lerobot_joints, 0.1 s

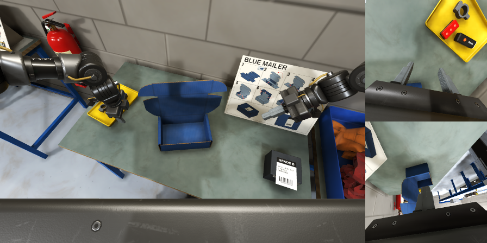R joints 78 67 -93 104 -51 29 39, 457 -308 239, -3 70 -71, -100 -4 0, 0. L joints 85 34 -112 97 -61 -16 56, 545 266 127, 18 1 -98, 98 -9 17, 63. Torso joints 862. Base. Head 0 58. Camera 119 0 743, 53 0 -85, 0 -100 0
{"right_j1.pos": 78.5, "right_j2.pos": 66.8, "right_j3.pos": -93.4, "right_j4.pos": 103.6, "right_j5.pos": -51.0, "right_j6.pos": 29.2, "right_j7.pos": 39.1, "right_grip.pos": 0, "left_j1.pos": 85.0, "left_j2.pos": 34.5, "left_j3.pos": -112.1, "left_j4.pos": 96.8, "left_j5.pos": -61.1, "left_j6.pos": -16.0, "left_j7.pos": 55.9, "left_grip.pos": 57, "t1.pos": 861.9, "forward.pos": 0.0, "left.pos": 0.0, "turn_left.pos": 0.0, "pan.pos": 0.1, "tilt.pos": 58.1}

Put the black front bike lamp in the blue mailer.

{"right_j1.pos": 78.3, "right_j2.pos": 67.5, "right_j3.pos": -93.3, "right_j4.pos": 103.9, "right_j5.pos": -50.8, "right_j6.pos": 29.1, "right_j7.pos": 39.2, "right_grip.pos": 0, "left_j1.pos": 85.0, "left_j2.pos": 36.0, "left_j3.pos": -112.1, "left_j4.pos": 97.9, "left_j5.pos": -61.2, "left_j6.pos": -16.5, "left_j7.pos": 56.4, "left_grip.pos": 57, "t1.pos": 861.9, "forward.pos": 0.0, "left.pos": 0.0, "turn_left.pos": -1.3, "pan.pos": 0.1, "tilt.pos": 58.0}
